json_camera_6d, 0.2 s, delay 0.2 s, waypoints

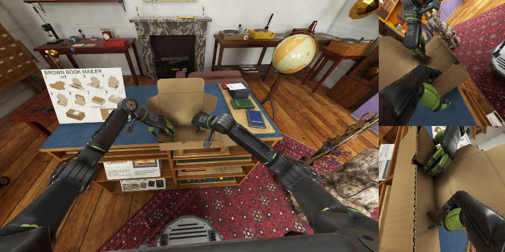R 52 5 691, 7 26 96, -85 -49 20, 0, tips 12 43 121, 16 53 126, 6 45 63, -10 43 56, -22 42 51. L -149 47 669, 1 63 78, -100 4 -2, 75, tips 15 -16 124, 21 -105 124, 4 -106 125, -12 -107 122, -27 -90 109. Base. Head -4 47. Camera 1393, 0 -68 -73
{"right": {"position": [0.052, 0.005, 0.691], "rotation": [-0.519, 0.834, -0.189, -0.852, -0.485, 0.197], "gripper": 0.000, "thumb": [0.012, 0.043, 0.121], "index": [0.016, 0.053, 0.126], "middle": [0.006, 0.045, 0.063], "ring": [-0.010, 0.043, 0.056], "little": [-0.022, 0.042, 0.051]}, "left": {"position": [-0.149, 0.047, 0.669], "rotation": [0.043, 0.779, -0.625, -0.999, 0.037, -0.023], "gripper": 0.075, "thumb": [0.015, -0.016, 0.124], "index": [0.021, -0.105, 0.124], "middle": [0.004, -0.106, 0.125], "ring": [-0.012, -0.107, 0.122], "little": [-0.027, -0.090, 0.109]}, "base": [0.000, 0.000, 0.000], "head": [-0.069, 0.819]}

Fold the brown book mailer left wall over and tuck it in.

{"right": {"position": [0.053, 0.018, 0.700], "rotation": [-0.511, 0.833, -0.211, -0.856, -0.469, 0.219], "gripper": 0.000, "thumb": [0.021, 0.075, 0.102], "index": [0.026, 0.012, 0.098], "middle": [0.006, 0.045, 0.062], "ring": [-0.011, 0.043, 0.056], "little": [-0.021, 0.041, 0.052]}, "left": {"position": [-0.147, 0.053, 0.677], "rotation": [0.052, 0.777, -0.628, -0.999, 0.041, -0.032], "gripper": 0.066, "thumb": [0.015, -0.025, 0.124], "index": [0.021, -0.105, 0.124], "middle": [0.004, -0.107, 0.125], "ring": [-0.012, -0.106, 0.122], "little": [-0.028, -0.090, 0.109]}, "base": [0.000, 0.000, 0.000], "head": [-0.059, 0.816]}
